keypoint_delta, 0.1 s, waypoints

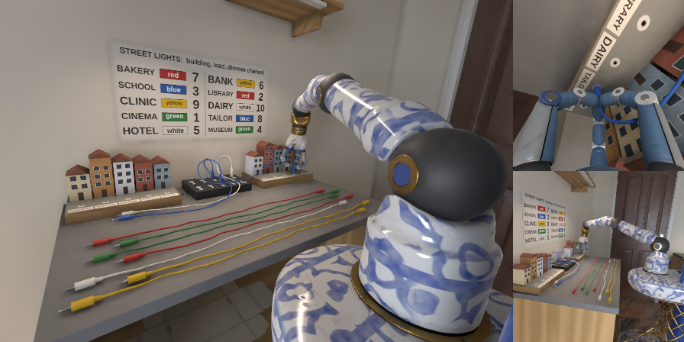R 167 224 965, -1 98 20, -57 -17 80, 3, tips 0 -9 131, 8 6 132, -7 5 132. Base. Camera 279, 1 25 97, 100 -4 0

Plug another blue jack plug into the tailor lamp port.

R500505501502501498497500505t500512493i482489486m517490486 B500500499
